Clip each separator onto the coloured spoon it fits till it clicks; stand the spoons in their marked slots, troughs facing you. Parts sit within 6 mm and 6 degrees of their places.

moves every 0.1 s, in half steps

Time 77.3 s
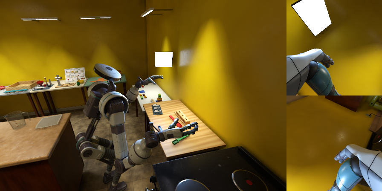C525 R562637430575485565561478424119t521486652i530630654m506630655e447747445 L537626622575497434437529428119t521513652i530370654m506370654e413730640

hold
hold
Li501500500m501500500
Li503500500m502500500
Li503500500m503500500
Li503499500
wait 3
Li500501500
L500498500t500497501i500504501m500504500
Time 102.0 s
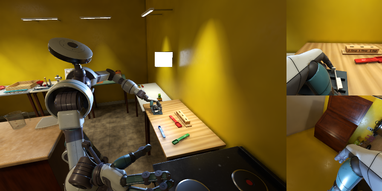C525 R504589318593485533529478407119t521486652i530630654m506630655e398698373 L528700578526584452410504458060t521497653i521387655m509446591e395605633

hold
L500494500
L501482498504500502500
L501476498511500505500e510474502
L502484495520500509500
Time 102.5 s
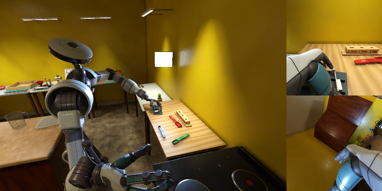C525 R504589318593485533529478407119t521486652i530630654m506630655e398698373 L528697579525585454410504458061t521497653i521387655m509445593e395603633

L503492493529500513500
L504498491532500516500
L504496491536500518500
L504498491536500518500
L505496489537500516500
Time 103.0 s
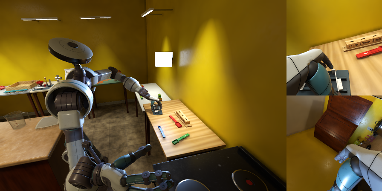C525 R504589318593485533529478407119t521486652i530630654m506630655e398698373 L529697578514597479409504459061t522497653i521387655m509445593e405599631

L502498490537500516500
L502500490537500516500e563486477
L504500491537500516500
L507498490537500516500
L504502491538500519500
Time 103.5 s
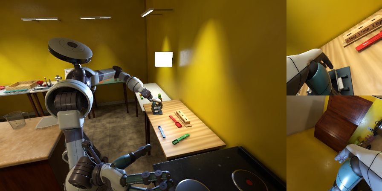C525 R504589318593485533529478407119t521486652i530630654m506630655e398697374 L529696577501599510408505460061t522497653i521387655m509445593e419597626

L504502491536500518500
L504502491536500518500
L504502491537500516500
L505502489538500517500
L506502492537500516500
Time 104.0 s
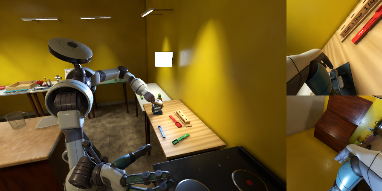C525 R504589318593485533529478407119t521486652i530630654m506630655e398697374 L529697576487591540408504461061t522497653i521387655m509445593e436596616

L506504492537500516500
L504504491537500516500
L504504491537500516500
L504504491537500516500
L503506493534500517500
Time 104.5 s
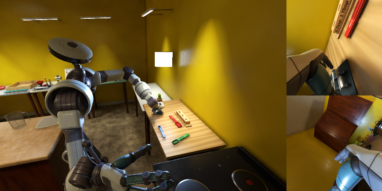C525 R504589318593485533529478407119t521486652i530630654m506630655e398697374 L530696576476571566407503462061t522497653i521387655m509445593e452597603

L503506493528498515500
L502504496522498510500
L500502496513500506500
hold
hold
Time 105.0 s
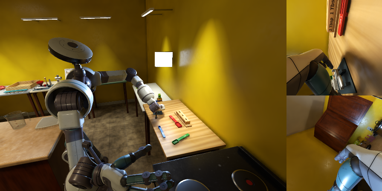C525 R504589317593485533529478407119t521486652i530630654m506630655e398697374 L530697575470558576407502462061t522497653i521387655m509445593e459598595

hold
hold
L502510501500498500500t500498500i500502500
L503518503502496501500t500496500i501503500m500500499
L503520503t500499500i500501500m499500500
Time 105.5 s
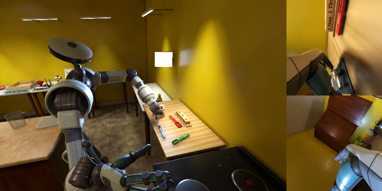C525 R504590317593485533529478407119t521486652i530630654m506630655e398697374 L530699575469557576408502461058t522495653i522389655m509445592e460599595

L504514502500498500500t500499500
Lm500500501
hold
hold
Lt499497500i500504500
Lt499495500i500505500
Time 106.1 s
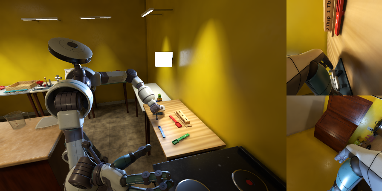C525 R504589318593485533529478407119t521486652i530630654m506630655e398697373 L530700575468557576408502460055t521494653i521390655m509445593e460601594

Lt500495500i500505500
Lt500495500i500505500
Lt500496500i500505500
Lt500496500i500505500
Lt500496500i500505500
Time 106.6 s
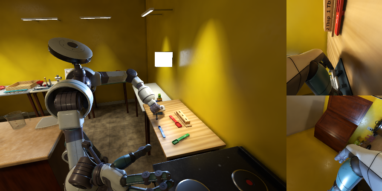C525 R504589318593485533529478407119t521486652i530630654m506630655e398697373 L530700575468557576408502460046t521488653i521397655m509445593e460601594

Lt501500500i500501500
Lt500497500i500504500m500500498
Lt500493500i501507500m500501496
Lt500491500i501508500
Lt500490500i501509500m500500496
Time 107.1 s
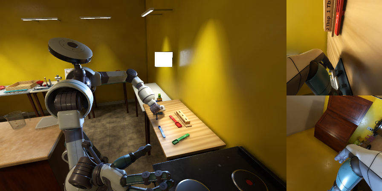C525 R504589318593485533529478407119t521486652i530630654m506630655e398697373 L530700575468557576408502460044t521487653i521399655m509446590e460601594

L500496500m500500496
L500486500m500500496
L500478500m500500496
L498478499
L498484499m500500496
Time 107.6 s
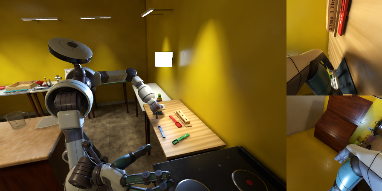C525 R504589318593485533529478407119t521486652i530630654m506630655e398697373 L530696575468557576408502460043t521486654i521399655m509446584e460599595

hold
Lm500500496
hold
Lm500499498
hold
L499498502495500498500
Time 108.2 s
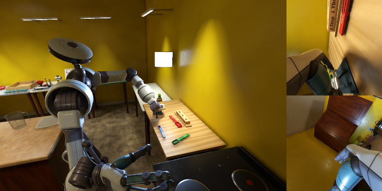C525 R504590318593485533529478407119t521486652i530630654m506630655e398697374 L530696575468557576408502460044t521486654i521399655m509445579e460598595

L501498503486500496500
L499496506475500491500
L498498505467500490500
L497496507464500488500
L497496507464500488500
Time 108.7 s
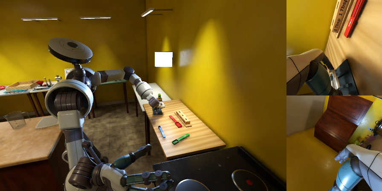C525 R504589318593485533529478407119t521486652i530630654m506630655e398697373 L530696576473574562408499460044t521486654i521399655m509445579e451596604

L499496508462500487500
L499498508460502487500
L499498508460502487500
L496498509462500487500
L496498509462500487500
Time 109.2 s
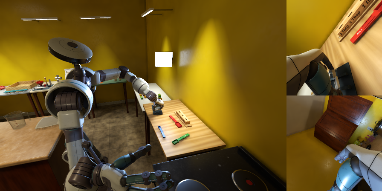C525 R504589318593485533529478407119t521486652i530630654m506630655e398697373 L530696576482592534408496461044t521486654i521399655m509445579e436595617

L499500508462500487500
L499500508460502487500
L498500510460502487500
L496500509460500487500
L498500510462500487500e442502527
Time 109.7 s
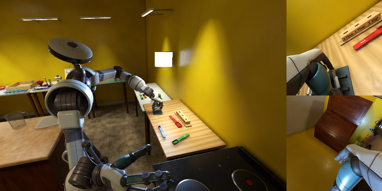C525 R504589318593485533529478407119t521486652i530630654m506630655e398697373 L530696577492600502407493464044t521486654i521399655m509445579e419597626

L498502510462500487500e446502524
L498504510460502487500e447504520
L498504510459502488500
L498504510460500487500
L498506510460500487500
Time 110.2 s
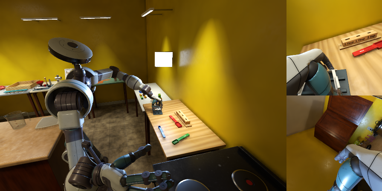C525 R504589318593485533529478407119t521486652i530630654m506630655e398697373 L530696577502595470406491467044t521486654i521399655m509445579e407598631

L497508507462500487500
L499504506462502487500
L498506505461502489500e476518505
L499506508464500488500
L499508508467498490500t502491499m500499500e470552500
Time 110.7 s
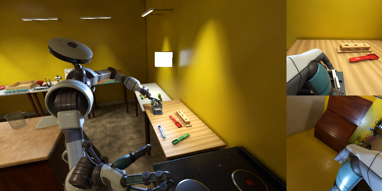C525 R504590317593485533529478407119t521486652i530630654m506630655e398698373 L530697578510580441405490471044t521486654i521399655m509445579e400602632

L499514506475500491500e473558497
L498520504485500495500e481550494
L500516500
hold
hold
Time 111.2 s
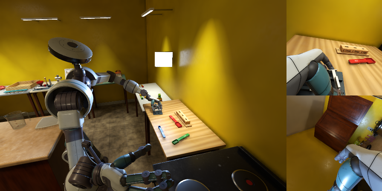C525 R504589318593485533529478407119t521486652i530630654m506630655e398697374 L530699578513572432405491472044t522486653i521399655m509444579e396611631

Lt500492500i501509499
hold
L499504502
L497510501499500497500
L496514500
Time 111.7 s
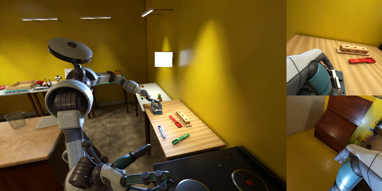C525 R504589318593485533529478407119t521486652i530630654m506630655e398697374 L530700578514572432405491472045t522487653i521400654m509444579e396612631

L496514500498500499500
L497508501t499495500i500504500
Lt500499500i500501500
Lt500501500i500499500
hold
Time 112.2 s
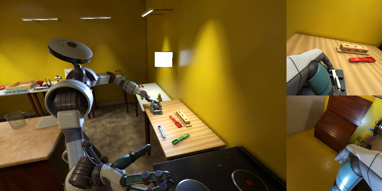C525 R504589317593485533529478407119t521486652i530630654m506630655e398697374 L529702578514571431404491472046t522488653i522399655m509444579e395613631

Lt500501500i500499500
Lt500501500i500498500
Lt500504500i500494500
Lt500508500i500488500m500501506
Lt499510500i499483500m500500507
Lt499506500i499484499m500500507
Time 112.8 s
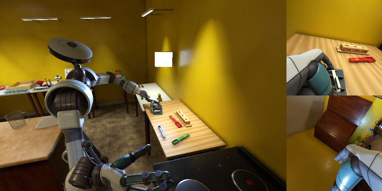C525 R504589317593485533529478407119t521486652i530630654m506630655e398697374 L529702578514571431404492472062t522498654i522386655m509445585e395613631

Li499489499m500500507
Li500500499m500501506
Li500505501m500501505
Li500506501
hold
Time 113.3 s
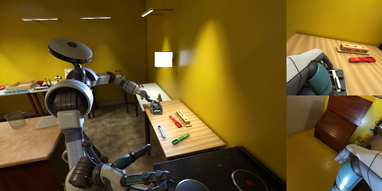C525 R504589317593485533529478407119t521486652i530630654m506630655e398697374 L529702578514571431404491472063t521499653i521385655m509446592e395613631

Lm500500501
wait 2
L500492500
L500478500
L500468500502496501500
L498472499504490506500e500460509
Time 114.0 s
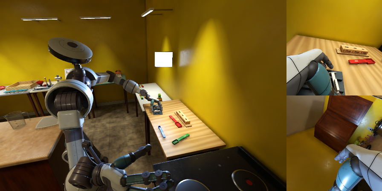C525 R504589318593485533529478407119t521486652i530630654m506630655e398697374 L529698578515572432405491470063t521499653i521386655m509446593e395611632

L498476499507484510500e503460508
L497484497507480510500e499472506
L499486497509478510500e494486504
L499488497509478510500e491504500
L500484500510474511500
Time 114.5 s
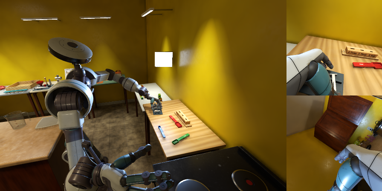C525 R504589317593485533529478407119t521486652i530630654m506630655e398697374 L529694578520577440413486453063t521499653i521386655m509446593e394605633

L498486499511470514500
L499486497511470514500
L502486496510474511500
L501490498509480509500
L501492498508486508500
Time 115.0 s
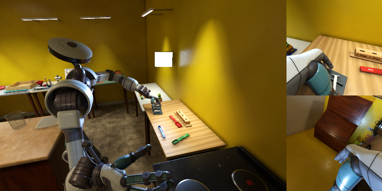C525 R504590317593485533529478407119t521486652i530630654m506630655e398697374 L529691578524584452427483434063t521499653i521386655m509446593e395607632

L500496500505492504500
L501498498
hold
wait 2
Li501499500m500500501
Lt500503500i503495500m499499514
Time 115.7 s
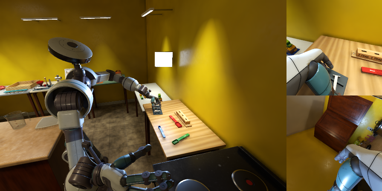C525 R504589318593485533529478407119t521486652i530630654m506630655e398697374 L529690578524585453429483432063t521499653i522385655m509446594e396607632

Lt500509500i507490500m498487538
Lt500513499i510488499m499452556
Lt501511498i508491498m501429544
Li505495499m502447521
Lm502470502
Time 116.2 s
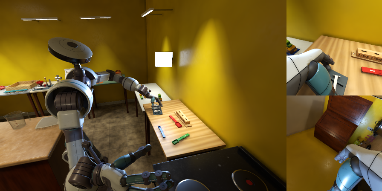C525 R504589318593485533529478407119t521486652i530630654m506630655e398697374 L529690578524585453429483432117t522513652i533370654m508380655e396607632

Li501499500m501487500
Lt500501500
L498498499499498502500t500491502i500505501m500506500
L498492499503492503500t500487502i500508501m500511500
L497486497506486507500t500485501i500510500m500511500
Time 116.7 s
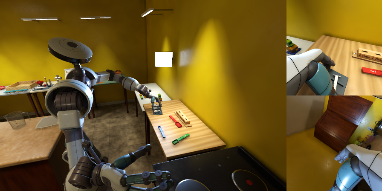C525 R504589318593485533529478407119t521486652i530630654m506630655e398697374 L529690578524585454431482430108t522506653i533378656m509378654e396607632

L496486494509478510500t500488500i501505499m500509500
L496488494511470514500t499490500i501503498m500509500
L497492492512466516500t499490500i501504499m500510500
L497494492512466516500t500490500i500507499m500511500
L497496492512466516500t500490500i500509500m500511500
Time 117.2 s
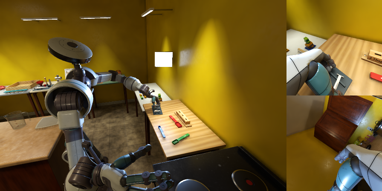C525 R504590317593485533529478407119t521486652i530630654m506630655e398697374 L528687577524592469455483412075t521487653i534389655m509395655e404608630

L497496492514466517500t500491500i500510500m500511500e562502479
L497498492514466517500t500491500i500511500m500511500
L497498492514466517500t500492500i500511500m500511500
L499498493514466517500t500492500i500511500m500511500
L499500493513466519500t500491500i500511500m500511500
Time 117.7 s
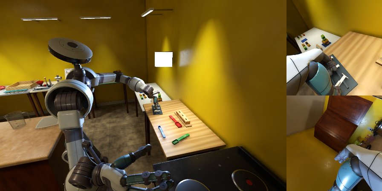C525 R504589317593485533529478407119t521486652i530630654m506630655e398697374 L526687576518597486485489402045t521474654i534406655m509412655e419610624

L499502493513466519500t500491500i500511500m500511500
L498502495514466517500t500490500i500511500m500505500
L499502493512466516500t500491500i500511500m500505500e563504462
L497504492512466516500t500496500i500506500m500503500e565492461
L499506493512468516500m500501500e566482459
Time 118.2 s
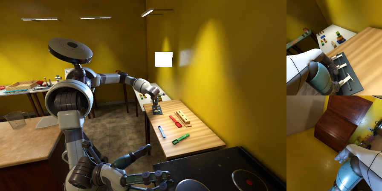C525 R504589318593485533529478407119t521486652i530630654m506630655e398698373 L525687575506600500515499401021t521463654i534421655m509422655e434611615

L500506496512472516500t500496499i500502499m500503499e560478463
L500508496510478513500t500499500i500502500m500501500e547482468
L499510497506486507500t500498500m500501500e529490478
L500504500503494503500t500501500
Lt500499500i500501500
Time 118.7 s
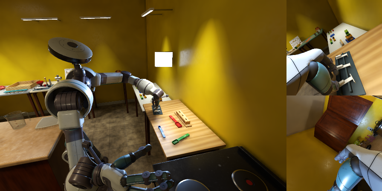C525 R504589317593485533529478407119t521486652i530630654m506630655e398697374 L525689575498600506528507404018t521461653i534423655m509423655e444607608

hold
hold
L504514500500498500500e508492497
L504530500t500501500e517486492
L504538500e518480488
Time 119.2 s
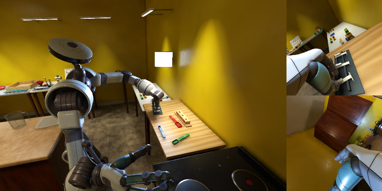C525 R504590318593485533529478407119t521486652i530630654m506630655e398698373 L525692575498600506529507405017t521460653i534423655m509423655e446606607

L504530502t500498500i500502500m500502500e516478489
L502520501t500495500i500505500m500505500e512478492
L498516499t500495500i500506500e511486496
Lt500495500i500506500m500505500e504490500
L500500500t500495500i500506500m500505500
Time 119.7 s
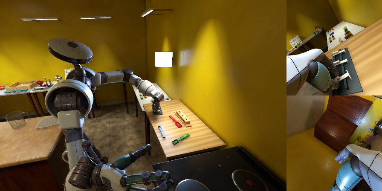C525 R504590317593485533529478407119t521486652i530630654m506630655e398698373 L525697575498600506529507405006t522456654i534430655m509429655e449602606

Lt500500499m500505500
Lt500496499i499502499m500501499
Lt501489496i499504497m500503497
Lt502482494i498506497m500505496
Lt502483494i498507497m500507497
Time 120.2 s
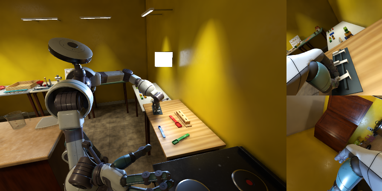C525 R504589318593485533529478407119t521486652i530630654m506630655e398698373 L525697575498600506529507405003t522454653i534431654m509430654e449602606

L503490497500502500500m499507497
L507472494500506500500i499508497
L515456485498514499500
L527452475497526501500
L535460465495536502500
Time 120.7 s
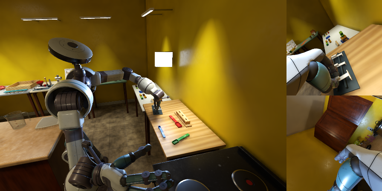C525 R504589318593485533529478407119t521486652i530630654m506630655e398698373 L529689572499600505516506402003t522454653i534431654m509430654e449598606

L541468461494540504500
L541478461494540504500
L543482462495540502500
L541488461495540502500
L541490461495540502500
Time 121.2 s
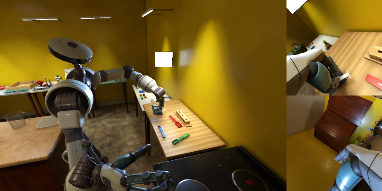C525 R504590318593485533529478407119t521486652i530630654m506630655e398698373 L540684561496600502481501402003t522454653i534431654m509430654e453593603

L541492461493540501500
L543494462493540501500
L543498462493542501500
L542500460493542501500
L542502460494540499500
